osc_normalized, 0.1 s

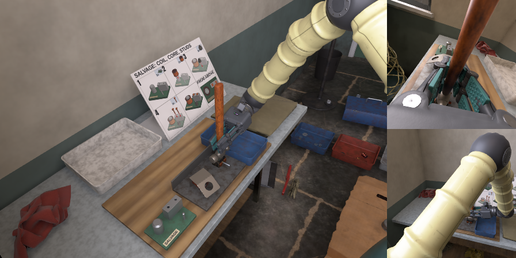R 701 3 116, -42 87 -26, 90 44 0, 18. Camera 100 297 718, 74 -26 -62, -39 -92 -8

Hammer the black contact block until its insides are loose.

[0.001, -0.001, 0.150, 0.000, 0.000, 0.000, 0.99]
